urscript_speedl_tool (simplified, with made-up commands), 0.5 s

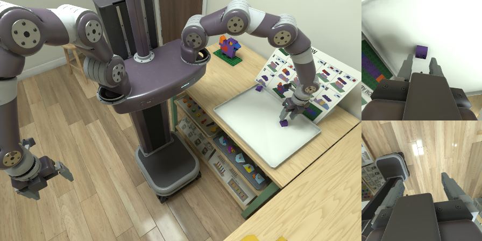R -417 630 219, 0 100 0, -83 0 -56, 94. L 518 806 620, -1 100 1, -99 -1 -12, 43. Base. Camera 866, -1 80 60, 100 2 0

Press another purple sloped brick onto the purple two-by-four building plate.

right: speedl(in_tool([-0.001, 0.000, 0.000, 0.00, 0.00, 0.00]), a=5)
right: rq_move(0)
left: speedl(in_tool([0.006, -0.002, 0.002, 0.01, 0.00, 0.01]), a=5)
left: rq_move(139)
set_base([0.000, 0.000, 0.000])
